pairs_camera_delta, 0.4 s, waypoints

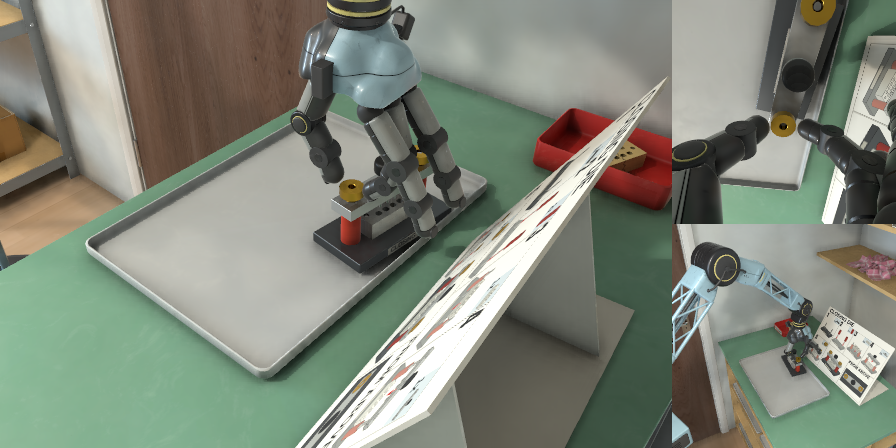R 19 -54 747, -1 78 63, 81 37 -45, 28, tips 0 -27 175, 30 107 171, 0 24 178, -30 107 170. Camera 538, 0 -78 -63

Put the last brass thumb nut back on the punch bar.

position x=+0 y=+4 z=+4 rotation rx=+0.5 ry=-33.7 rz=-27.2 grip=+1 thumb thumb_x=+0 thumb_y=+0 thumb_z=+0 index index_x=+0 index_y=+17 index_z=-13 middle middle_x=+0 middle_y=+1 middle_z=+0 ring ring_x=+0 ring_y=+16 ring_z=-11
